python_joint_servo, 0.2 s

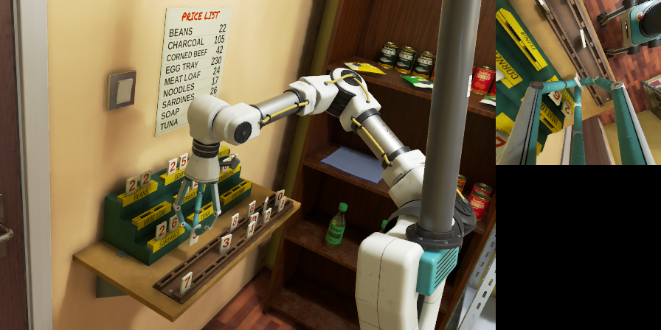R joints 129 17 -100 109 113 -80 -43, 543 62 86, -1 0 -100, -66 75 1, 3, tips 0 -8 198, 9 4 199, -6 2 198. Torso joints 179. Base. Camera -80 733 711, 54 -72 -43, -74 -65 17
arm.servo_j([2.249, 0.302, -1.747, 1.908, 1.967, -1.404, -0.757])
arm.gripper.move(0.003)
arm.move_thumb(0.000, -0.008, 0.198)
arm.move_index(0.009, 0.004, 0.199)
arm.move_middle(-0.006, 0.002, 0.198)
torso.move(0.179)
base.move(0.000, 0.000, 0.000)

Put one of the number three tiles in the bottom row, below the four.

arm.servo_j([2.251, 0.367, -1.746, 1.799, 2.000, -1.484, -0.915])
arm.gripper.move(0.002)
arm.move_thumb(0.000, 0.001, 0.195)
arm.move_index(-0.008, -0.005, 0.192)
arm.move_middle(0.010, -0.005, 0.192)
